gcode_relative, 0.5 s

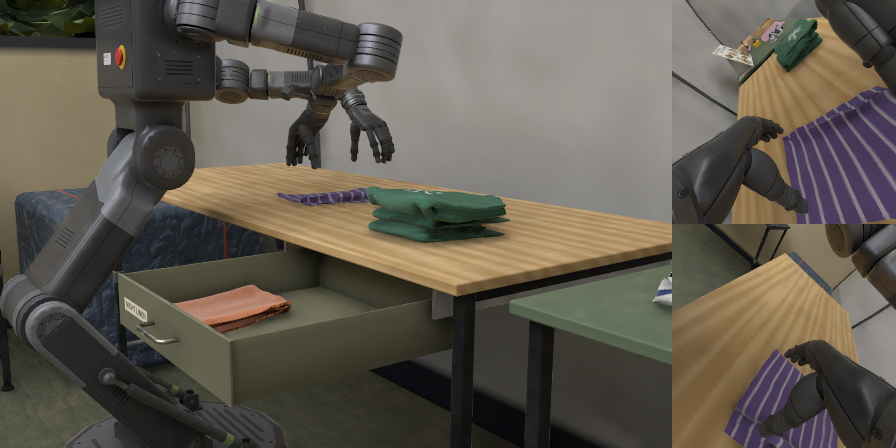R 365 24 877, 0 -1 -100, 0 100 -1, 96, tips 16 -12 123, 21 106 124, 4 106 125, -13 107 121, -28 103 103. L 559 27 878, 4 -5 -100, -1 100 -5, 96, tips 15 12 123, 21 -105 124, 4 -106 125, -12 -106 122, -28 -103 103. Base. Camera -574 -1598 1062, 53 83 -18, 84 -54 0

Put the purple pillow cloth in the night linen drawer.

T1 G91 G1 X7.6 Y-16.9 Z1.0 A0.8 B1.0 C-7.5 S77.2
T1 M100 (thumb) -0.5 16.7 1.3
T1 M100 (index) 0.1 -11.4 0.9
T1 M100 (middle) 0.0 -10.9 0.2
T1 M100 (ring) 0.0 -11.8 -0.4
T1 M100 (little) 0.2 -10.5 5.4
T2 G91 G1 X-2.7 Y24.5 Z0.7 A-0.2 B1.7 C6.9 S76.4
T2 M100 (thumb) -0.2 -14.8 1.7
T2 M100 (index) 0.0 15.7 1.9
T2 M100 (middle) 0.1 11.0 0.0
T2 M100 (ring) 0.0 11.3 0.1
T2 M100 (little) 0.5 9.7 5.5
